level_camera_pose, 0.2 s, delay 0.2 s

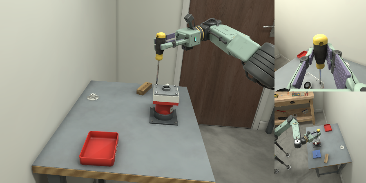R 98 191 810, -87 18 -45, -46 0 89, 32. Base. Camera 473, 2 43 90, 100 -4 0
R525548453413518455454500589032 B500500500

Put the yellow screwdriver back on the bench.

R523543451415525453451498587000
